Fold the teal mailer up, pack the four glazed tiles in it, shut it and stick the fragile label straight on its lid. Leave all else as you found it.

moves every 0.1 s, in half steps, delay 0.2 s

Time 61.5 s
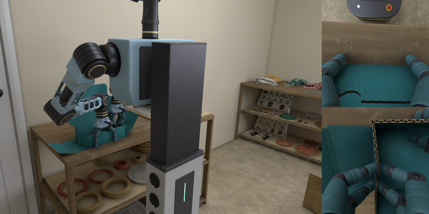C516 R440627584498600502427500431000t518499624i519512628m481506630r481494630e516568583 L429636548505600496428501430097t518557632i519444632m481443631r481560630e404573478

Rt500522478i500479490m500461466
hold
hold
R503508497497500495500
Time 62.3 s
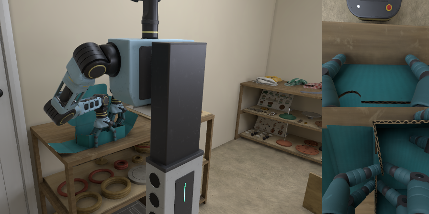C516 R440627584498600501428500431000t518503621i519517629m481506630r481494630e516568583 L429636548505600496428501430097t518557632i519444632m481443631r481560630e404573478

R505514495509500506500t500516489i500468479m500461467
Rr500539467
Lt500501499i500498499m500499500r500498501
Rt501516489 Lm500498500
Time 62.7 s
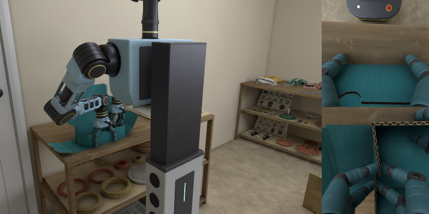C516 R439627584495600505428500431000t518500624i519512628m481506630r481494630e518568583 L429636548505600495428501431097t518557632i519444632m481443631r481560630e404573479

Lr500497501
Lm500498501
Lt500488500i500512500m500514501r500485501
Lt500487500i500513500r500484501
Lt500488500i500512500
Rt500517488m500461468 Lt500488500i500512500m500517502r500482503
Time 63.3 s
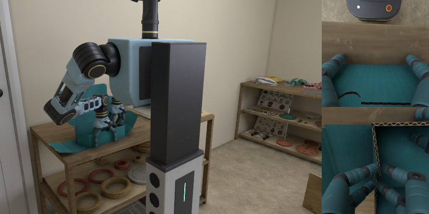C516 R439627584495600505428500431000t518500624i519512628m481506630r481494630e518568583 L429637548506600495428501431096t518556631i519444631m481443630r481560630e404573479

Lt500488500i500512500m500518502r500480503
Lt500490500i500512500
Lt500495500i500505500
Lt500497500i500504500m500519502
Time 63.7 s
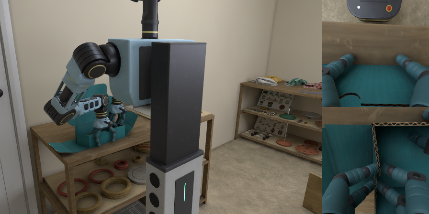C516 R439627584495600505428500431000t518500624i519512628m481506630r481494630e518568583 L429637548506600495428501431068t518541631i519457631m481443629r481560628e404573479

hold
Rt501517487i500468480r500539468 Lt500499500
Lt500496499i500506499m500514503r500485504
Lt500485497i500522495m500531502r500468503
Lt500474492i500538486m500550496r500448497
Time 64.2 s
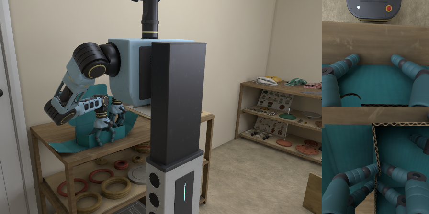C516 R439627584495600505428500431000t518500624i519512628m481506630r481494630e518568583 L429637548506600495428501431051t519533631i519466631m481443628r481560628e404573479

Lt500471488i500544477m500564486r500434488
Rt500518486m500462469 L497514493t500484493i500526487m500557487r500440489
L499498494t500502501i500500501m500535490r500459490
L504462501t500508504i500490506m500499502r500484497
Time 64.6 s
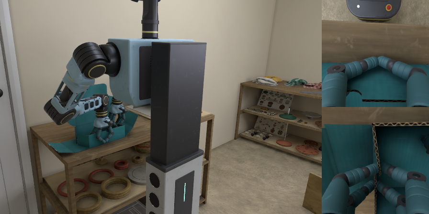C516 R439627584495600505428500431000t518500624i519513628m481506630r481494630e518568583 L428636548504600494428499430000t519509624i519499620m481480627r481536629e404572479

L502416500t500516507i500474510m500476511r500517508
L499390498t500522506i500463509m500471510r500524508
L493400494t500516503i500467506m500476506r500522506
L493438494i500485502
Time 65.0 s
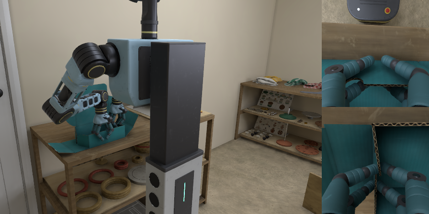C516 R440627584495600505428500431000t518500623i519513628m481506630r481494630e519568584 L428629548506600493428500430019t519521630i519485628m481486627r481515627e403572479

Li500498500
Rt501518485i500468480 Li500504499
hold
R500500498500500500500
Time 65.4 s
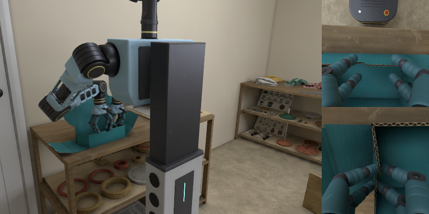C516 R439627584495600505428500431000t518500623i519513628m481506630r481494630e519568584 L427619547507600493428500430052t519533631i519464632m481468631r481532631e400569479

Li500501500
R500500500
hold
hold
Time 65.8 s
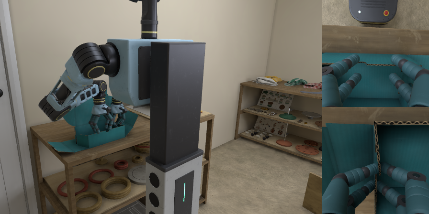C516 R440627584495600504428499431000t519500623i519513628m481506630r481494630e519568584 L427619547507599493428500430050t519533631i519467631m481467631r481533631e400569479

Rt500519484r500538469
hold
L472482487503500503500
L431460471507500506500
L397456459508500508500
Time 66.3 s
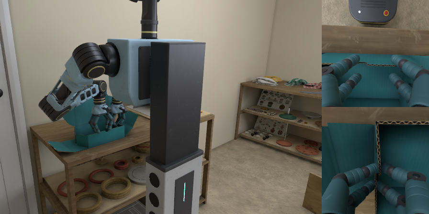C516 R439627584495600504428499431000t519500623i519513628m481506630r481494630e519568584 L427619547507599493428500430050t519533631i519467631m481467631r481533631e400569479

L385470454508502508500
L395504459508502508500
Rt500520483i500469481m500462470 L411536467506502508500
L442562478
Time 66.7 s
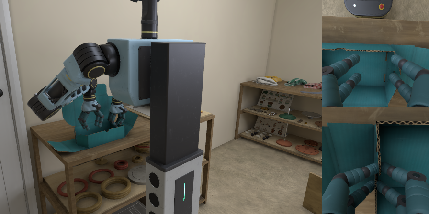C516 R439627584494600504428499431000t519500623i519513628m481506630r481494630e519568584 L413613542503600497428500430050t519533631i519467631m481467631r481533631e392565470

L471576491
L499568512
L515548534
L521526550
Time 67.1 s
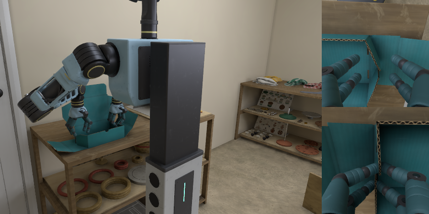C516 R439627584495600505428499431000t519500623i519513629m481506630r481494630e519568584 L401621538501600500428500431050t519533631i519467631m481467631r481533631e390565462

L524510557
L528502554
L538498550
L548498542
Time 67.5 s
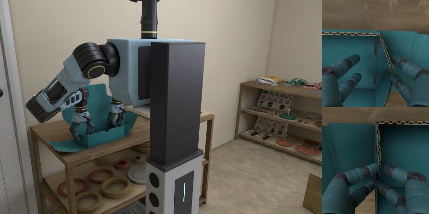C516 R439627584494600505428499431000t519500623i519513629m481506630r481494630e519568584 L403628545500600499428500431050t519533631i519467631m481467631r481533631e394567470

L556498534
Rt499520482m500463471r500538470 L559500520502500500500
L560500508t500499500
L551500500
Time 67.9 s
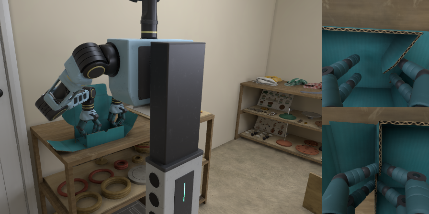C516 R439627584494600505428499431000t519500623i519513629m481506630r481494630e519568584 L410628553500600500427500431051t518534631i519467631m481467631r481533631e398568478

L538498495
L507498497t500498500
L473498502
L452474501
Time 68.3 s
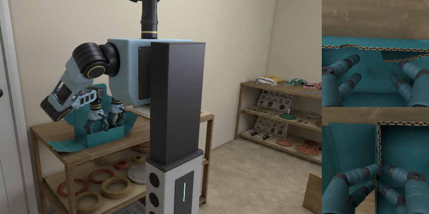C516 R439627584494600504428499431000t518501623i519513629m481506630r481494630e519568584 L419628554500600500428500431051t518534631i519467631m481467631r481533631e401570480

L448440496
L457420490
L470420489
L483444492t500501500
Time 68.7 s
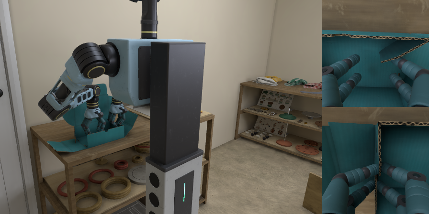C516 R439627584494600504428499431000t518501623i519513629m481506630r481494630e519568584 L413624555500600500428500431049t518532631i519467631m481467631r481533631e398568479

L493470494
hold
hold
hold
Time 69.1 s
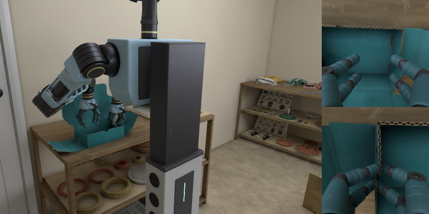C516 R439627584494600504428499431000t518501623i519513629m481506630r481494630e519568584 L410613553500600501428501431049t518532631i519467631m481467631r481533631e395564478

hold
hold
L480498491505500503500
L457498484510502509500
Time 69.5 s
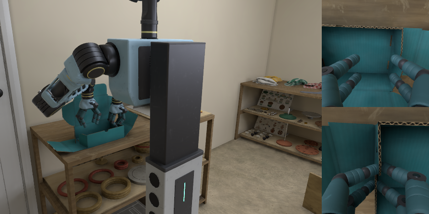C516 R439627584494600504428499431000t518501623i519513629m481506630r481494630e519568584 L409613553500600500428500431050t518533631i519467631m481467631r481533631e395564478

L428500473515504514500
L415506468519504517500
L419526469517504516500
L434550476513504513500
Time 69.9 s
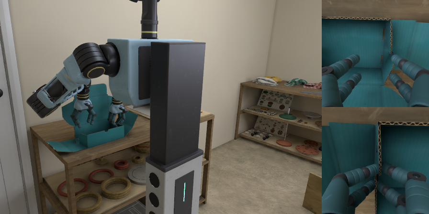C516 R439627584494600504428499431000t518501623i519513629m481506630r481494630e519568584 L401613551495600507427501432050t518533631i519467631m481467631r481533631e392564473

Rt501520482i500469482m500463472r500537471 L462568489508502510500
L488572497
L522558509
L550540516
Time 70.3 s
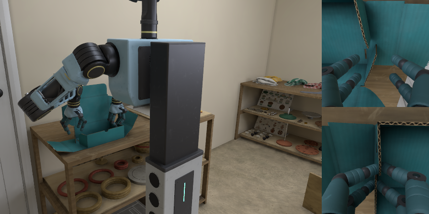C516 R439627584494600505428499431000t518501623i519513629m481506630r481494630e519568584 L390621547488598514425500433050t518533631i519467631m481467631r481533631e389564464

L561520519
L561508519
L551500520
L542500522
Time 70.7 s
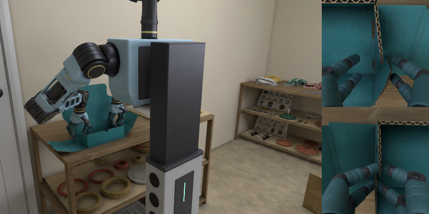C516 R439627584494600504428499431000t519501623i519513629m481506630r481494630e519568584 L397628550487598514426500433050t518533631i519467631m481467631r481533631e393567466

L533498524
L527498527
L523498534
L521498542r500499499
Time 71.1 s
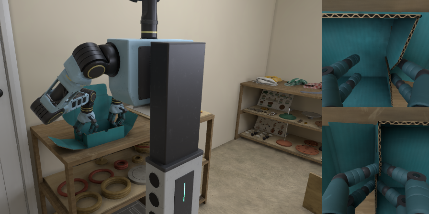C516 R439627584494600504428499431000t519501623i519513629m481506630r481494630e519568584 L404628554487598514426500433050t518533631i519467631m481467631r481534631e396569471

L515498549
L509498549r500498499
L502498542
L500498527r500497500
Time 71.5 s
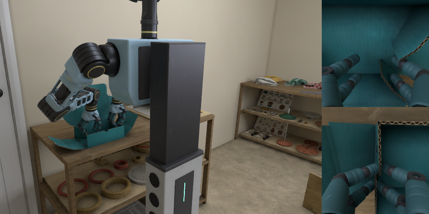C516 R439627584494600504428499431000t519501623i519513629m481506630r481494630e519568584 L407628561487598514426500433050t518533631i519467631m481467631r481535631e399569478

L500498492r500497500
L501494461
L498464446e468494453
L492432447499500498500
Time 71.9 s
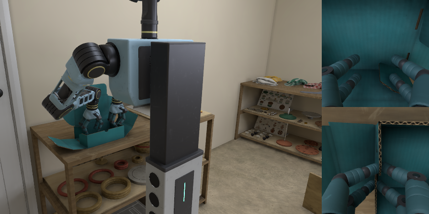C516 R439627585494600504428499431000t519501622i519513629m481506630r481494630e519568584 L408628566487598514426500433050t518533631i519467631m481467631r481533631e401568482

L491414451485500486500
L494420455471500475500
L499444469471500475500r500501500
Ri501469482r501537472 L500470484
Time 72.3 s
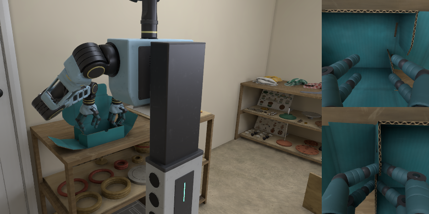C516 R439627584494600504428499431000t519501622i519513629m481506630r481494630e519568584 L407617556491599511426500433050t518533631i519467631m481467631r481532631e395566475

hold
hold
hold
L481492483506500493500
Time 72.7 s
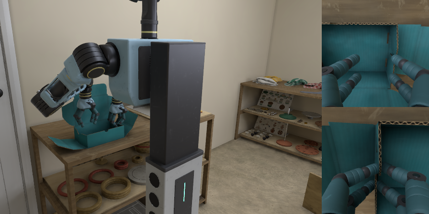C516 R439627584494600504428499431000t519501622i519513629m481506630r481494630e519568584 L407612553500600501426500433050t518533631i519467631m481467631r481532631e394564477

L461484466514500485500
L433476443522500476500
L417472427528500470500
L404470418531500464500
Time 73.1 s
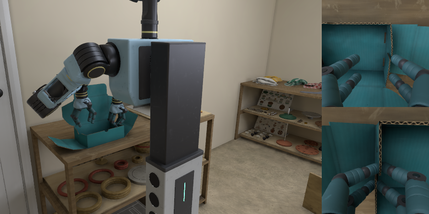C516 R440627585494600504428499431000t519501622i519513629m481506631r481494630e519568584 L403610550505600505426507433050t518533631i519467631m481467631r481533631e392564473

L401472415533500463500
L401488415533500465500
L403508415530500468500
L408540419528500470500
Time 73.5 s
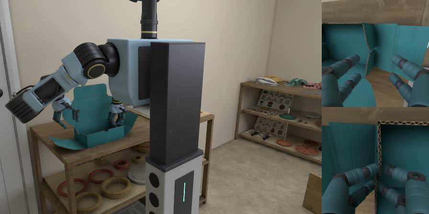C516 R439627584494600504428499431000t519501622i519513629m481506631r481494630e519568584 L387606536526594523430535437050t518533631i519467631m481467631r481533631e387561451

L420564428525500471500
L448588451525500473500
L478596478524500477500
L513584507519500482500
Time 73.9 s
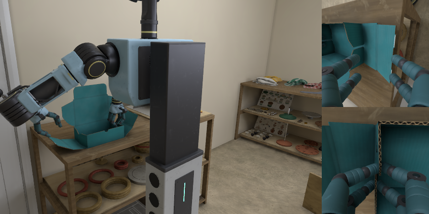C516 R439627584494600505428499431000t519501622i519513629m481506631r481494630e519568584 L372613523543582538439557445050t518533631i519467631m481467631r481533631e388558437

L533562526511500488500
L543532537506500493500
L545504537505500495500
L541468534505498495500
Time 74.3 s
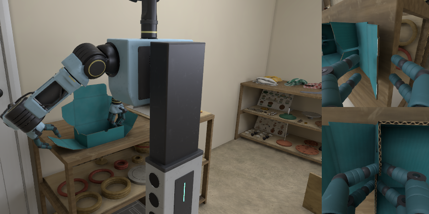C516 R439627584494600505428499431000t519501622i519513629m481506631r481494630e519568584 L373626524552572546446569452050t518533631i519467631m481467631r481533631e391565441

L538438532505498495500
L538422532503500495500
R502502499 L541420534505500495500
L548428540506502493500
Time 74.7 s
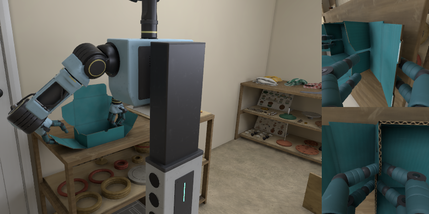C516 R439627584494600505428499431000t519501623i519513629m481506631r481494630e519568584 L379622530553570549448572454050t518533631i519467631m481467631r481533631e393567442

L553436545506500493500e494496509
L558446549506500493500t500499500
Rt499520482i501469481m501463472r501536472 L561456554506500493500
Ri501469481m501463472r501536472 L565468556506500493500
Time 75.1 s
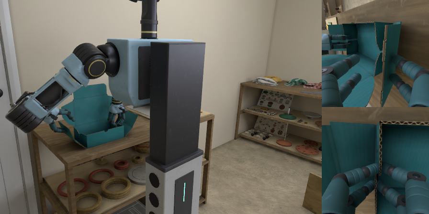C516 R439627584494600504428499431000t519501622i519513629m481506631r481494630e519568584 L387609537555567550450575456050t518534631i519467631m481467631r481534631e392565441

Ri501469481m501463472r501536472 L568482559506500493500
Ri501469481m501463472r501536472 L570494560506500493500
L565502556508500494500
L546506540t500499500
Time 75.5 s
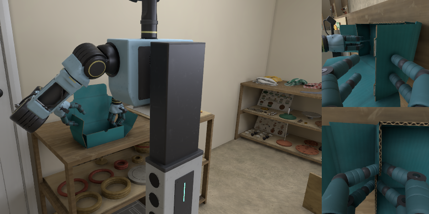C516 R439627584494600504428499431000t518501622i519513629m481506631r481494630e519568584 L399603548558563552454578458050t518533631i519467631m481467631r481533631e392567446

L523500518502500500500
L499482496494500507500
L480460479486500515500
L464444463475500527500t500499500
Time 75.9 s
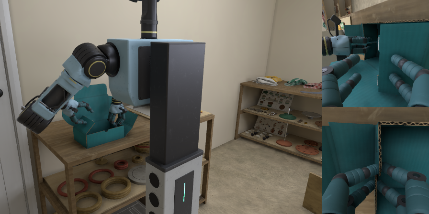C516 R439627584494600504428499431000t517501622i519513629m481506631r481494630e519568584 L406603554559561553455579460050t518533631i519467631m481467631r481533631e395570451

L449438453466500539500
L445448448458500548500
L444466450453500553500
L447492453450500554500
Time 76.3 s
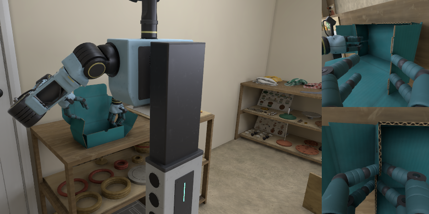C516 R439627584494600504428499431000t517501622i519513629m481506631r481494630e519568584 L399595547547577543442564449049t518533631i519467631m481467631r481533631e389564449

L452514458451498552500
L461524464458498546500t500501500
L473526475467500537500
L485518484478500524500
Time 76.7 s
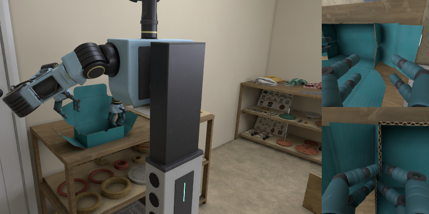C516 R439627584494600504428499431000t517501622i519513629m481506631r481494630e519568584 L391594540523595521429532437049t518532631i519467631m481467631r481533631e384556453

L494510492
hold
L500500498500500502500
hold
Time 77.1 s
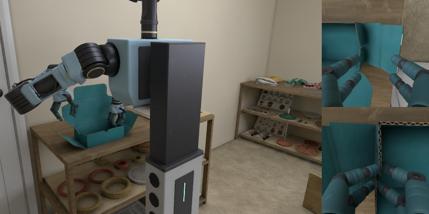C516 R439627584494600504428499431000t517501622i519513629m481506631r481494630e519568584 L387598536507600507426510433050t518533631i519467631m481467631r481533631e383555457

hold
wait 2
L504500501
hold
hold
